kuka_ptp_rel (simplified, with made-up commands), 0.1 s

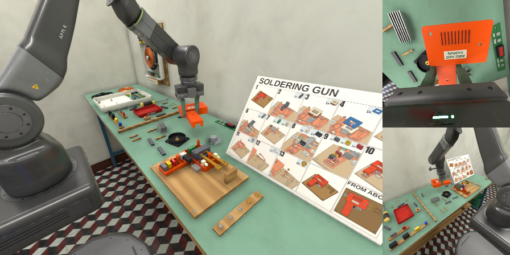R joints -9 46 83 0 51 -60, 587 22 112, 0 0 -100, 94 -35 0, 45. Torso joints 487. Base. Camera 179 -540 402, 52 72 -47, 79 -61 -5

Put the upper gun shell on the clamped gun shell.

PTP_REL {A1 1.89, A2 -1.58, A3 3.35, A4 -0.28, A5 -1.82, A6 5.80}
GRIP(35.4)
